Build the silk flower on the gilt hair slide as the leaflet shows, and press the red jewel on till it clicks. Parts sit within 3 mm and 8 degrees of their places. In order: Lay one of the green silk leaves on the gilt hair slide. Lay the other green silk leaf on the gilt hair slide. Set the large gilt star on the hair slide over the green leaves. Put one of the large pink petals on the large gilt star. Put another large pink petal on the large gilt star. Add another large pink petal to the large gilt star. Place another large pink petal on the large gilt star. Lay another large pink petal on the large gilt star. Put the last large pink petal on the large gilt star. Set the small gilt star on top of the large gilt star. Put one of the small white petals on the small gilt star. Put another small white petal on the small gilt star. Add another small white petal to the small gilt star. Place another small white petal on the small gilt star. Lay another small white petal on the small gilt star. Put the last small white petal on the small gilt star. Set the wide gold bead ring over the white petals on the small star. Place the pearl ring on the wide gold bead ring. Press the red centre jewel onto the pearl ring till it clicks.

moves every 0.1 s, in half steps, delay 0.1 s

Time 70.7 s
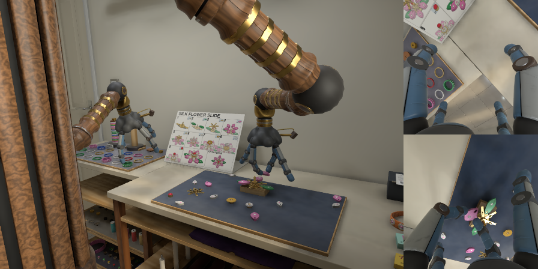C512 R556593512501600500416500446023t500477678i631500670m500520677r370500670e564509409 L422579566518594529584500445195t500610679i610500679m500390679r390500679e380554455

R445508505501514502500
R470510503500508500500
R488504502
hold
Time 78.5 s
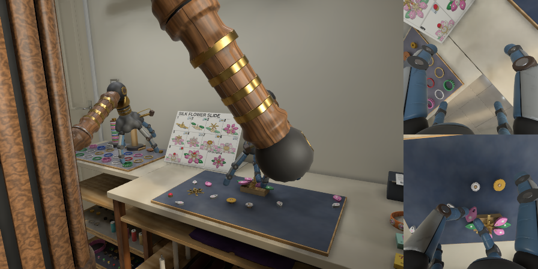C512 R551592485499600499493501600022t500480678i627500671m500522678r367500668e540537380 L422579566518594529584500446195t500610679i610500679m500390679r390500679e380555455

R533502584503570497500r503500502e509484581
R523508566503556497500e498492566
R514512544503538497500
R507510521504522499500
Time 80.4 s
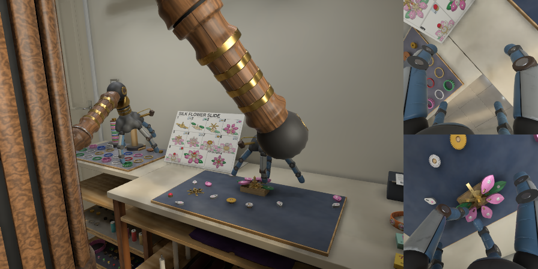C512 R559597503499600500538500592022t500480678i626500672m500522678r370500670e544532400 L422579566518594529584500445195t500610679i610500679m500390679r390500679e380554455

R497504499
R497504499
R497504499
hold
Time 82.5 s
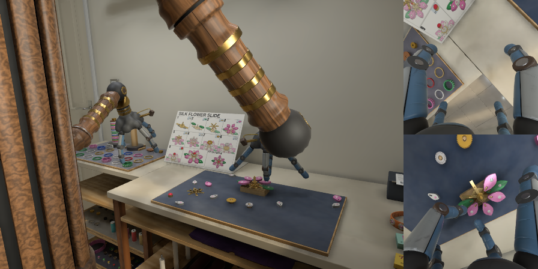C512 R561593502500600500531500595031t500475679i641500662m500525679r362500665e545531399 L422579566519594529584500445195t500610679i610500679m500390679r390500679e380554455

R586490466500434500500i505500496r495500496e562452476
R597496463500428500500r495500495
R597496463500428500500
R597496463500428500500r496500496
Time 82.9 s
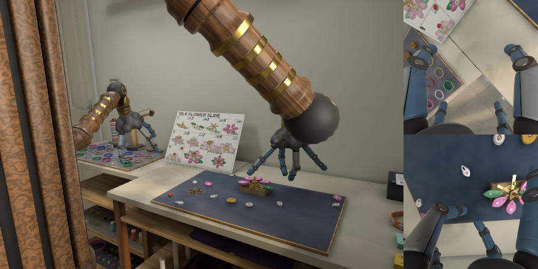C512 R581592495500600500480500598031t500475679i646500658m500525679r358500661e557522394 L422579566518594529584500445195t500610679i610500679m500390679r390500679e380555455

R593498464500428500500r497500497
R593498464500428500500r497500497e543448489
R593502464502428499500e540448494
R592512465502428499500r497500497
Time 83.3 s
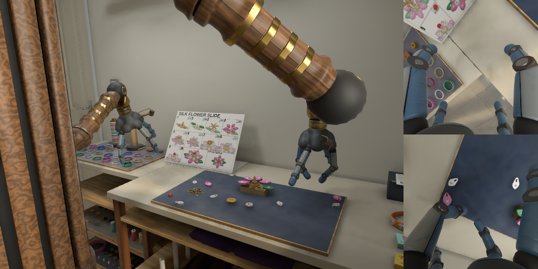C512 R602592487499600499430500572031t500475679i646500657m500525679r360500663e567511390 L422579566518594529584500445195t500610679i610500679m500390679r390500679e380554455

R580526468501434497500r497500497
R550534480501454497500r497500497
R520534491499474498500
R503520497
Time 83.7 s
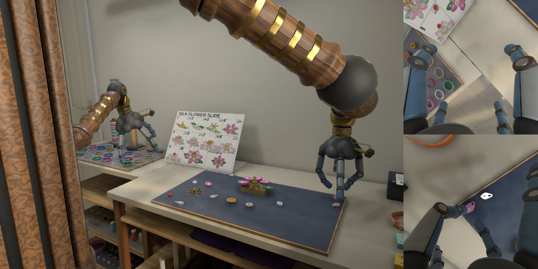C512 R618599482499600500407499536031t500475679i646500657m500525679r363500665e572504391 L422579566518594529584500445195t500610679i610500679m500390679r390500679e380554455

R496504499501498497500
Rr494500495
hold
hold
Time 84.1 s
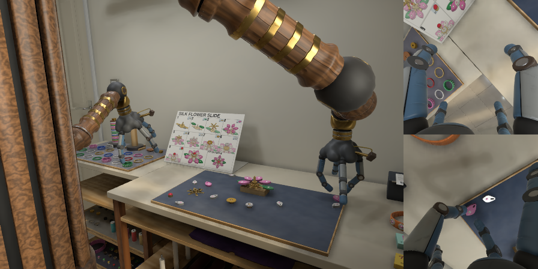C512 R618600481500600500406500534031t500475679i646500657m500525679r362500665e571505391 L422579566518594529584500445195t500610679i610500679m500390679r390500679e380554455

Rr495500496
Rr495500496
Rr495500496
Rr496500496
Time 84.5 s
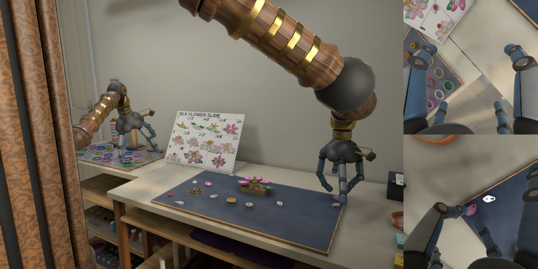C512 R618600482500600500406500534031t500475679i646500657m500525679r358500661e571505391 L422579566518594529584500445195t500610679i610500679m500390679r390500679e380554455

R496496499r497500497
hold
hold
hold
R498512501t500497500m500503500
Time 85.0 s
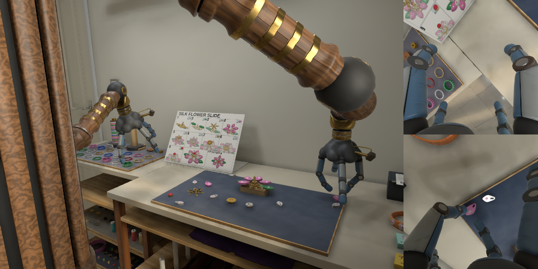C512 R618600482500600500406500534031t500475679i646500657m500525679r354500658e571505391 L422579566518594529584500445195t500610679i610500679m500390679r390500679e380554455

R498526501500502500500
R496526499
R497520499
R497512499
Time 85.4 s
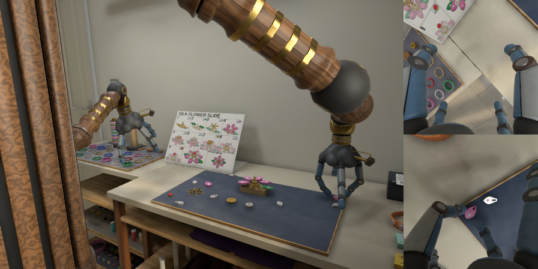C512 R618605482500600500406500535036t500472679i646500657m500528679r354500658e570506393 L422579566518594529584500445195t500610679i610500679m500390679r390500679e380554455

R497504499
R497500499
hold
hold
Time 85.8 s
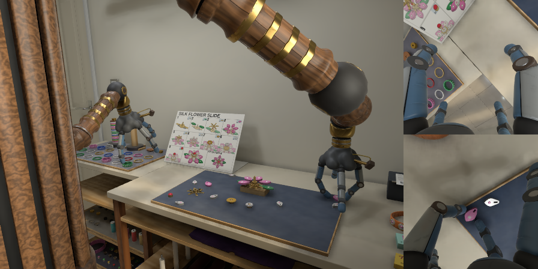C512 R618607482500600500406500535036t500472679i646500657m500528679r354500658e569507394 L422579566518594529584500445195t500610679i610500679m500390679r390500679e380554455

R496498499t500503500m500498500
Rt500505500m500495500
hold
Rt500505500m500495500
Rt500505500m500495500
Rt500503498i498500501m500496498r501500501
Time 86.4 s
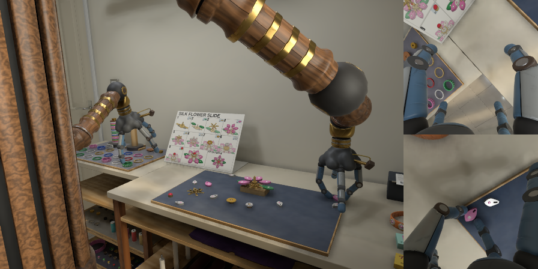C512 R618607482500600500406500535026t500477679i646500657m500523679r354500658e569507394 L422579566518594529584500445195t500610679i610500679m500390679r390500679e380554455

Rt500505498i494500505m500494497r507500506
Ri492500506m500494497
R498494501i492500506m500494498r508500506
R497478499500504500500i492500506r508500506
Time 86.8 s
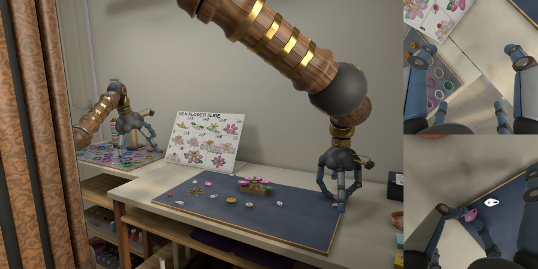C512 R618607482500600500406500535023t500479679i640500662m500521678r360500662e569507394 L422579566518594529584500445195t500610679i610500679m500390679r390500679e380554455

R494458500500510500500t500504498i493500505r508500506
R480438502500532500500i494500504m500495498r508500505e512488484
R464428505500554500500i494500504r506500504
R448440508500568500500i495500504m500494497r504500503
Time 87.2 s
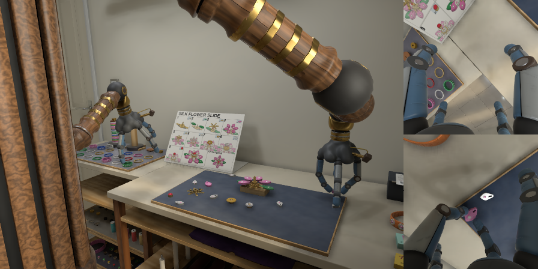C512 R615597482500600500414500551022t500479679i632500668m500521679r369500669e571506388 L422579566518594529584500445195t500610679i610500679m500390679r390500679e380554455

R435460512499574503500i496500503r503500502
R427478515499576503500i497500502
R423490514498578501500e468540506
R420496513498578501500e463542508
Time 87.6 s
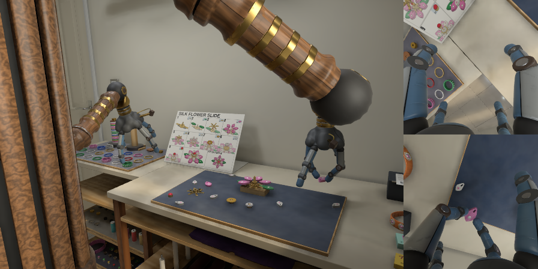C512 R603589485500600500449500586022t500479679i628500671m500521679r373500672e566512387 L422579566518594529584500445195t500610679i610500679m500390679r390500679e380554455

R419498515501578502500e457546511
R419500515501578502500
R420500513498576501500
R421500515498576501500
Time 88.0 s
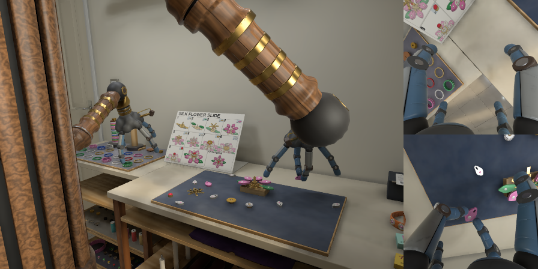C512 R583589488500600501516499599022t500479679i627500672m500521679r373500672e553526388 L422579566518594529584500445195t500610679i610500679m500390679r390500679e380554455

R421500515500578500500
R421502515500578500500e443540520
R422504512498576501500
R426508513498574501500
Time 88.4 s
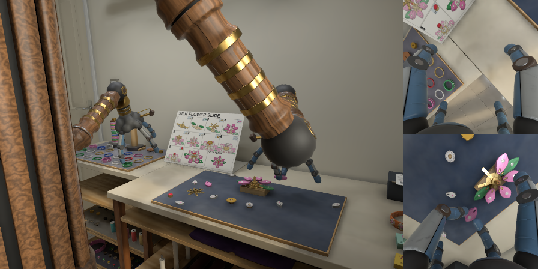C512 R568589491500600501564500577022t500479679i627500672m500521679r373500672e543534391 L422579566518594529584500445195t500610679i610500679m500390679r390500679e380554455

R432514511500570500500
R450520508500552500500
R470524505500532500500
R490514501499514498500
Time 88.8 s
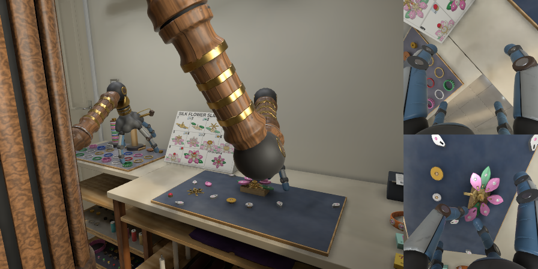C512 R553593494499600500594501533022t500479679i627500672m500521679r373500672e528542395 L422579566518594529584500445195t500610679i610500679m500390679r390500679e380554455

R495504497
Re508496499
R499498498t500503499i502500499m500495498r498500499
Ri503500498r497500498
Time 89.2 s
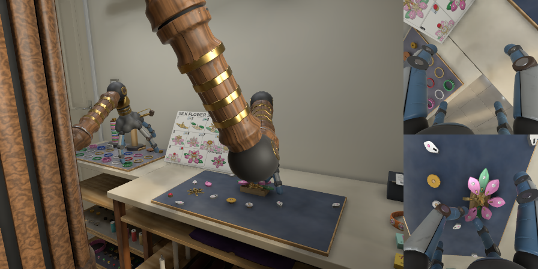C512 R552595494500600500596500530022t500479679i627500672m500521679r373500672e528542395 L422579566518594529584500445195t500610679i610500679m500390679r390500679e380554455

Ri504500498r496500498
Ri503500498r497500498
R499500498
hold
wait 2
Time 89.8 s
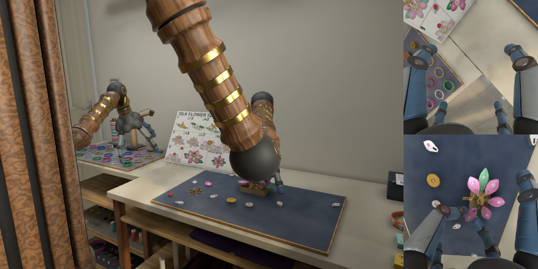C512 R553595494500600500595500530022t500479679i631500669m500521679r369500669e528542395 L422579566518594529584500445195t500610679i610500679m500390679r390500679e380554455

R499498498
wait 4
R499504498
R500510500
R500508500
R499506498
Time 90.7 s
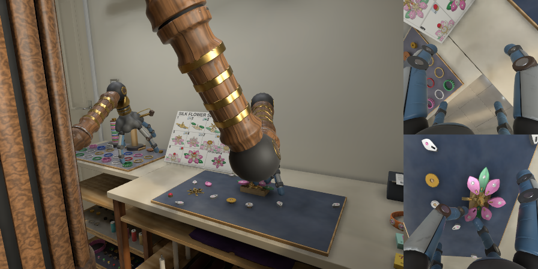C512 R553596494500600500595500530022t500479679i631500669m500521679r369500669e528542395 L422579566518594529584500445195t500610679i610500679m500390679r390500679e380554455

R499504498
R499504498
R499504498
R497504499
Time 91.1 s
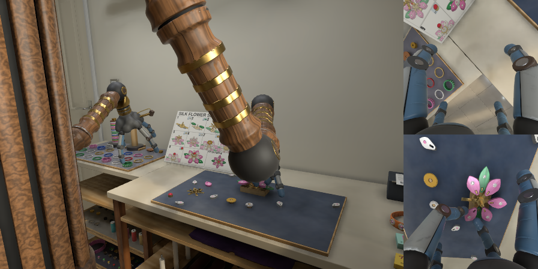C512 R553598494500600500595500530022t500479679i631500669m500521679r369500669e527542394 L422579566519594529584500445195t500610679i610500679m500390679r390500679e380554455

R497502499
R499502498
hold
hold
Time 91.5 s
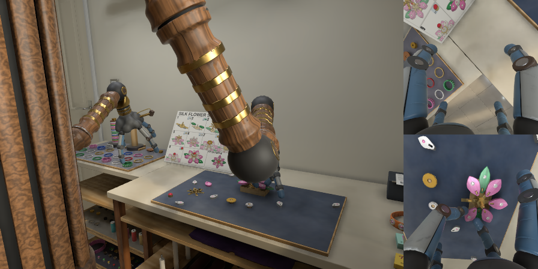C512 R553599494500600500595500530022t500479679i631500669m500521679r369500669e527543394 L422579566519594529584500445195t500610679i610500679m500390679r390500679e380554455

hold
Rt500502499m500498499
Rt500501500m500499500
Rt500499500m500501500
Rt500498500m500502500
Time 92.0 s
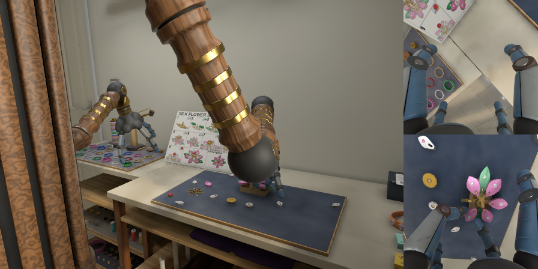C512 R553599494500600500595500530023t500478679i631500669m500522679r369500669e527543394 L422579566519594529584500445195t500610679i610500679m500390679r390500679e380554455

Rt500497500m500502500
Rt500497500m500503500
Rt500497500i505500497m500503500r495500497
Ri510500493r490500493
Ri511500491r489500491
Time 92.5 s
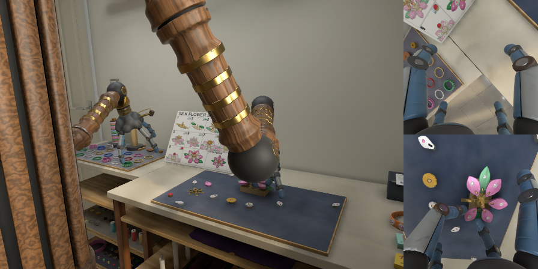C512 R553599494500600500595500530030t500475679i632500668m500524679r368500669e527543394 L422579566518594529584500445195t500610679i610500679m500390679r390500679e380554455

Ri509500493r491500493
R497492499i506500495r494500495
R497480499t500501500i504500497r496500497
R492468502i501500499
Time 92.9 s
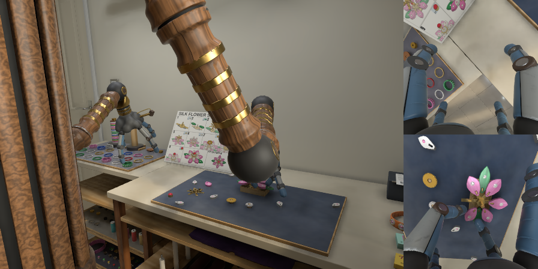C512 R553598494500600500595500530032t500474679i645500659m500526679r356500659e527543394 L422579566518594529584500445195t500610679i610500679m500390679r390500679e380554455

R482460508i502500498r498500498
R460464519r499500499
R434476536r499500499e503494530
R418488545i503500497r498500498e499494538
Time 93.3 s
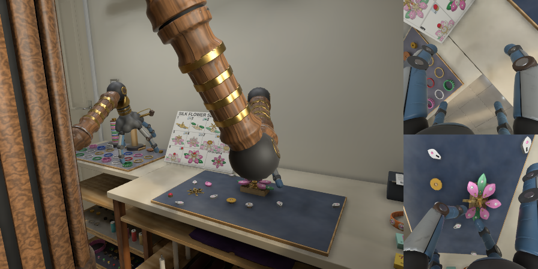C512 R546590498500600500596500530031t500475679i644500660m500526679r356500659e528542399 L422579566518594529584500445195t500610679i610500679m500390679r390500679e380554455

R412494547e492494542
R412496547e491494543
R412498547e489492545
R414502546e488492548
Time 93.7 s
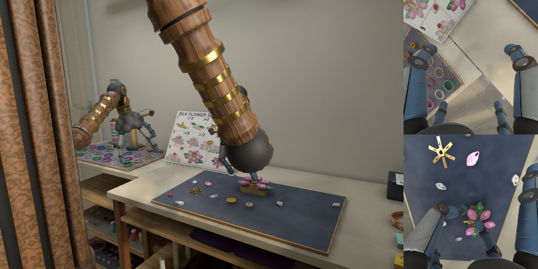C512 R529589508501600499596500530031t500475679i644500660m500526679r356500659e526541406 L422579566518594529584500446195t500610679i610500679m500390679r390500679e380554455

R414506546503498501500e486490549
R419516543e485492545
R428534538e481494538
R448544527
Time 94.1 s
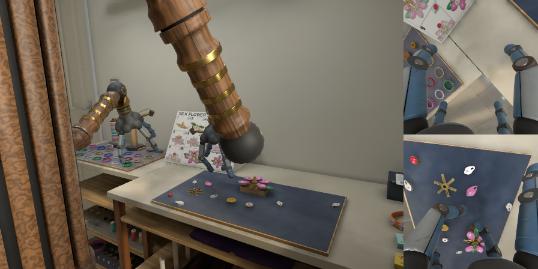C512 R510591518501600499595500530031t500475679i644500660m500526679r356500659e523539417 L422579566518594529584500445195t500610679i610500679m500390679r390500679e380554455

R475542512
R492530502
R499514496
hold
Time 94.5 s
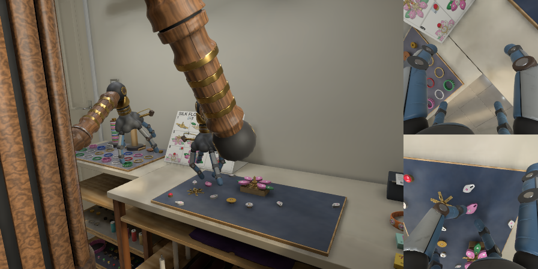C512 R503600522500600499595500530031t500475679i644500660m500526679r356500659e520539420 L422579566519594529584500445195t500610679i610500679m500390679r390500679e380554455

R501498497
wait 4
R501498497
hold
hold
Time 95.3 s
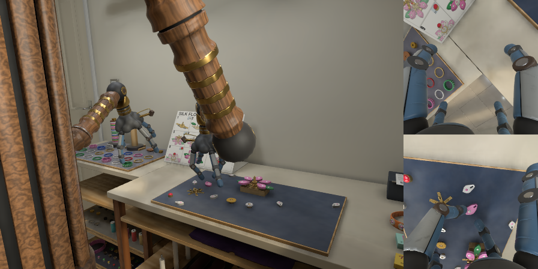C512 R503600522500600500595500530031t500475679i644500660m500526679r356500659e519539419 L422579566519594529584500445195t500610679i610500679m500390679r390500679e380554455

R501514497t500498500m500502500
R501528496t500497500
R499528496
R499520498
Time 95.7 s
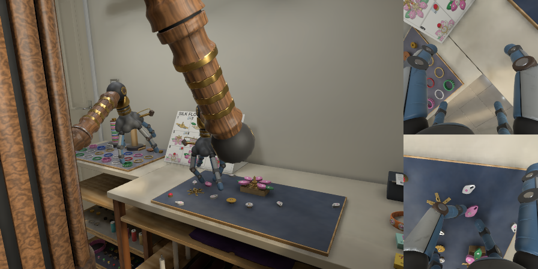C512 R503604522500600500595500530035t500473679i644500660m500527679r356500659e519540419 L422579566519594529584500445195t500610679i610500679m500390679r390500679e380554455

R499512498
R499506498
R499502498
R499500498500502500500
